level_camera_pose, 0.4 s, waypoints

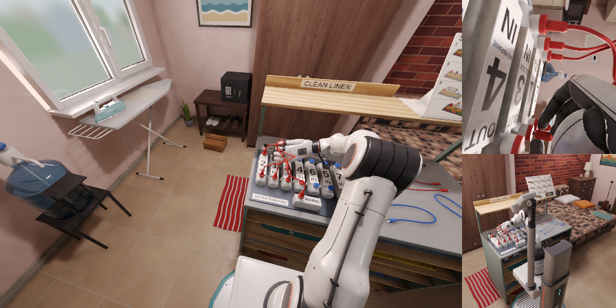R 253 593 637, -45 53 72, -86 -4 -51, 8, tips 24 45 154, 25 89 157, 9 62 105, -14 58 92, -31 56 87. Base. Head 14 43. Camera 1541, 0 69 73, 100 0 0
R563648409455553572414496449008t500500500i500500500m500500500r500500500l500500500 B500500500 E500500

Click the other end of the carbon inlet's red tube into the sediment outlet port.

R563645410452553570414490449008i500499500r500500501l501500499
